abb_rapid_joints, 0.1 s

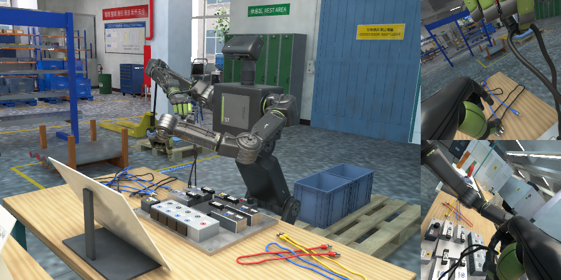R joints -42 121 52 140 101 -15 10, 333 -51 321, 15 40 -91, 35 84 42, 0, tips 18 36 106, 19 53 108, 6 45 63, -10 43 56, -22 41 51. L joints 68 13 -61 76 111 -81 -42, 415 -78 205, -36 -18 -92, 20 94 -27, 16, tips 15 -26 125, 15 -69 126, 7 -44 74, -10 -40 66, -21 -39 60. Torso joints 454. Base. Camera 1358 1113 612, -69 -69 -23, -71 70 3
T_ROB_R: MoveAbsJ [-41.8,120.8,52.4,140.0,100.9,-15.0,10.0], vmax, fine, tool0;
T_ROB_R: g_MoveTo 0.0;
T_ROB_R: Set_thumb [17.8,36.2,106.0];
T_ROB_R: Set_index [19.0,52.5,108.4];
T_ROB_R: Set_middle [6.5,44.7,62.7];
T_ROB_R: Set_ring [-10.0,43.3,55.9];
T_ROB_R: Set_little [-21.7,41.4,51.1];
T_ROB_L: MoveAbsJ [67.6,12.6,-60.8,75.7,111.3,-80.7,-41.7], vmax, fine, tool0;
T_ROB_L: g_MoveTo 15.8;
T_ROB_L: Set_thumb [14.8,-25.6,124.6];
T_ROB_L: Set_index [14.8,-68.8,125.6];
T_ROB_L: Set_middle [6.6,-43.9,74.3];
T_ROB_L: Set_ring [-9.7,-40.5,66.3];
T_ROB_L: Set_little [-21.4,-39.1,59.8];
Set_torso [453.6];
Set_base [0.0,0.0,0.0];

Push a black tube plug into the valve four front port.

T_ROB_R: Set_thumb [18.1,42.6,102.9];
T_ROB_R: Set_index [20.5,45.7,104.0];
T_ROB_R: Set_middle [6.5,44.4,63.3];
T_ROB_R: Set_ring [-10.0,42.9,55.7];
T_ROB_R: Set_little [-21.4,41.4,51.2];
T_ROB_L: MoveAbsJ [67.8,12.5,-60.7,75.5,111.4,-81.0,-41.7], vmax, fine, tool0;
T_ROB_L: g_MoveTo 16.0;
T_ROB_L: Set_thumb [14.6,-25.7,124.5];
T_ROB_L: Set_index [14.4,-68.7,125.6];
T_ROB_L: Set_middle [6.5,-43.9,73.5];
T_ROB_L: Set_ring [-9.7,-40.5,66.4];
T_ROB_L: Set_little [-21.2,-39.1,59.8];
Set_base [0.1,-0.1,0.0];
